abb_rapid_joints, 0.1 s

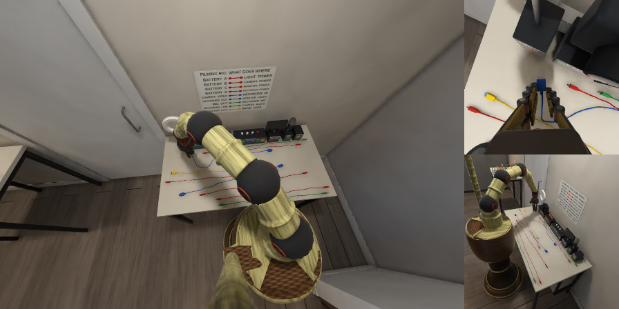R joints -36 48 28 65 -2 32 10, 609 422 87, 9 5 -99, 46 -89 0, 20. Torso joints 378. Base. Head -6 61. Camera 45 191 1050, 48 -6 -88, -11 -99 0
MoveAbsJ [-36.4,48.4,28.2,65.4,-1.7,31.8,10.4], vmax, fine, tool0;
g_MoveTo 19.7;
Set_torso [377.9];
Set_base [0.0,0.0,0.0];
Set_head [-6.2,61.0];

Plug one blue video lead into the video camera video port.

MoveAbsJ [-35.5,46.8,29.4,67.2,-4.2,31.1,24.0], vmax, fine, tool0;
g_MoveTo 0.2;
